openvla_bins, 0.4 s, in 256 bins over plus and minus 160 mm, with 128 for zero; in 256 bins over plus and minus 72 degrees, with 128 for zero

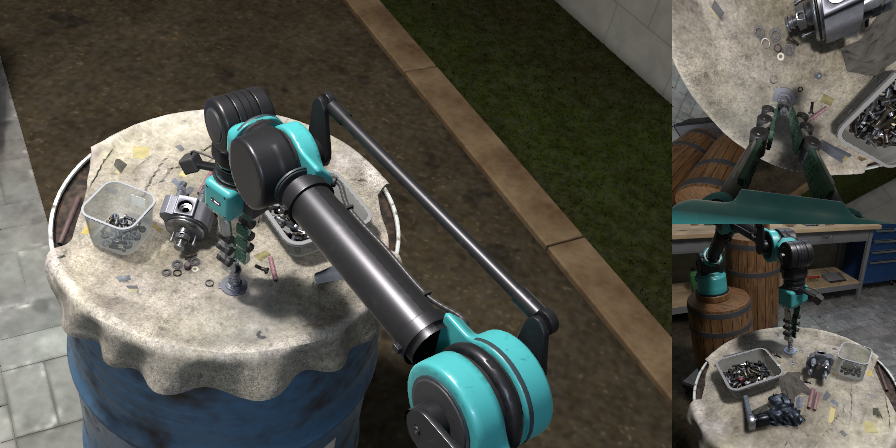R -151 48 1287, -11 72 69, 65 -48 60, 18. Camera 1009, 11 -72 -69

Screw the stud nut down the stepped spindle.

128 127 128 135 85 86 39
